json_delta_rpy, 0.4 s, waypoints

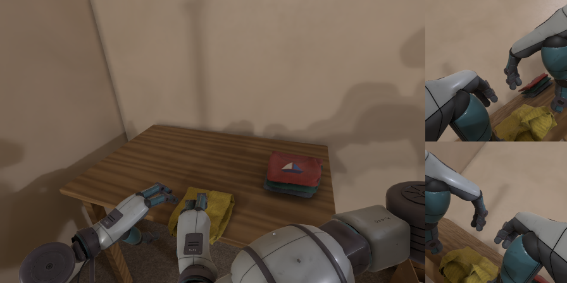R 590 356 100, 72 8 -69, 69 7 72, 84, tips 21 6 153, 30 110 155, 6 110 154. L 613 456 101, 63 -35 -69, -59 36 -73, 83, tips 21 -6 153, 29 -110 155, 6 -110 155. Base. Camera 220 237 551, 87 15 -48, 15 -99 -5

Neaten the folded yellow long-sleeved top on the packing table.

{"right": {"position": {"x": -24.4, "y": 4.5, "z": -45.7}, "rotation": {"roll": 2.8, "pitch": -27.3, "yaw": -2.9}, "thumb": {"thumb_x": 0.1, "thumb_y": -0.2, "thumb_z": 0.0}, "index": {"index_x": 0.0, "index_y": 0.1, "index_z": 0.0}, "middle": {"middle_x": 0.0, "middle_y": 0.1, "middle_z": 0.0}}, "left": {"position": {"x": -25.8, "y": 3.4, "z": -46.8}, "rotation": {"roll": -14.8, "pitch": -23.2, "yaw": 4.2}, "thumb": {"thumb_x": 0.1, "thumb_y": 0.3, "thumb_z": 0.0}, "index": {"index_x": 0.0, "index_y": -0.2, "index_z": 0.0}, "middle": {"middle_x": 0.0, "middle_y": -0.2, "middle_z": 0.0}}}
